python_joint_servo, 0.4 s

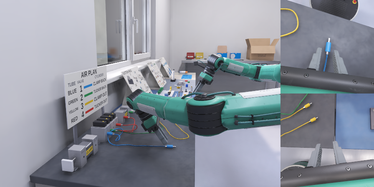R joints 53 77 -43 125 -105 78 30, 536 -371 161, 49 13 -86, 25 -97 0, 28. L joints 81 16 -88 59 -69 105 -123, 629 76 37, -55 -11 -83, -20 98 0, 28. Torso joints 483. Camera 451 945 430, 30 -93 -21, -95 -31 -1
right.servo_j([0.934, 1.339, -0.742, 2.185, -1.836, 1.355, 0.526])
right.gripper.move(0.028)
left.servo_j([1.417, 0.274, -1.529, 1.027, -1.212, 1.828, -2.144])
left.gripper.move(0.028)
torso.move(0.483)

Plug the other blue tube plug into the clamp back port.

right.servo_j([0.933, 1.339, -0.742, 2.185, -1.837, 1.353, 0.526])
left.servo_j([1.386, 0.301, -1.541, 1.089, -1.217, 1.782, -2.112])
